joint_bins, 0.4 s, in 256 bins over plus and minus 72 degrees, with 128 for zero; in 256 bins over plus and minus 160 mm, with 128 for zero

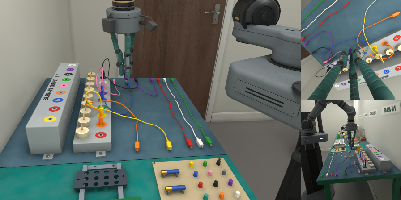R joints 0 -57 34 97 -22 60 -31, 438 304 140, 4 -8 -100, -97 24 -6, 14. Torso joints 767. Base. Camera -219 686 415, 72 -54 -44, -57 -82 6

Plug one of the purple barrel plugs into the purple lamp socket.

127 122 146 123 86 108 176 0 128 128 128 128
